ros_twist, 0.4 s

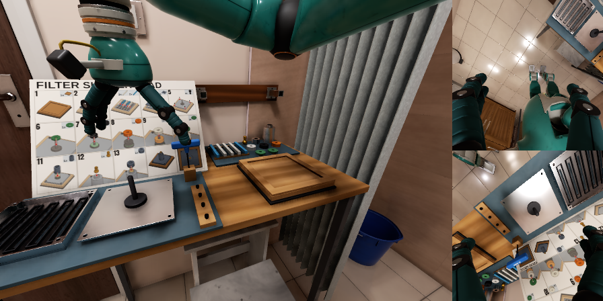R 465 -195 166, 12 -8 -99, 89 45 7, 126, tips 0 -91 135, 12 90 136, -12 90 136. L 342 184 388, 0 0 -100, 0 -100 0, 126, tips 0 75 145, 12 -74 147, -12 -74 147. Base. Head -52 22. Camera 165 -73 251, 58 -73 -37, -78 -62 0

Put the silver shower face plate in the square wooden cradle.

right_twist: {linear: {x: 0.078, y: 0.127, z: -0.056}, angular: {x: 0.10, y: 0.06, z: -0.73}}
right_gripper: {position: 0.126}
right_thumb: {thumb_x: 0.000, thumb_y: 0.000, thumb_z: 0.000}
right_index: {index_x: 0.000, index_y: 0.000, index_z: 0.000}
right_middle: {middle_x: 0.000, middle_y: 0.000, middle_z: 0.000}
left_twist: {linear: {x: 0.000, y: 0.000, z: 0.000}, angular: {x: 0.00, y: 0.00, z: 0.00}}
left_gripper: {position: 0.126}
left_thumb: {thumb_x: 0.000, thumb_y: 0.000, thumb_z: 0.000}
left_index: {index_x: 0.000, index_y: 0.000, index_z: 0.000}
left_middle: {middle_x: 0.000, middle_y: 0.000, middle_z: 0.000}
cmd_vel: {linear: {x: 0.000, y: 0.000}, angular: {z: 0.000}}
head: {pan: 0.00, tilt: 0.00}
